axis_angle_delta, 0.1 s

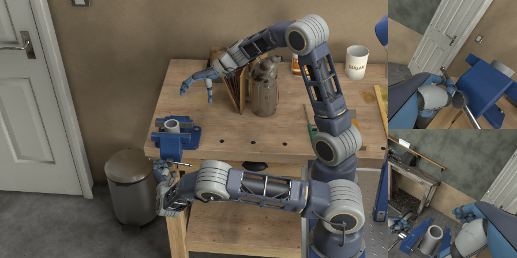R 677 -324 1138, 26 40 -88, 96 -7 26, 81, tips 13 -11 103, 18 89 104, 3 90 105, -11 90 102. L 769 -198 920, -34 -93 -13, -94 33 5, 0, tips 28 -66 80, 16 -80 105, 4 -34 54, -8 -32 49. Camera 385 1241 2328, 15 -75 -64, -99 -14 -6

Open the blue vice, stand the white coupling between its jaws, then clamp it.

right position: -0.1 0.0 0.0; thumb: 0.0 0.0 0.0; index: 0.0 0.0 0.0; middle: 0.0 0.0 0.0; ring: 0.0 0.0 0.0
left position: -3.2 -0.1 4.2; rotation: -0.34 -0.94 -0.03 0.5; thumb: 0.0 -0.1 0.0; index: 0.2 -0.9 -0.2; middle: 0.0 0.0 0.0; ring: 0.0 0.0 0.0
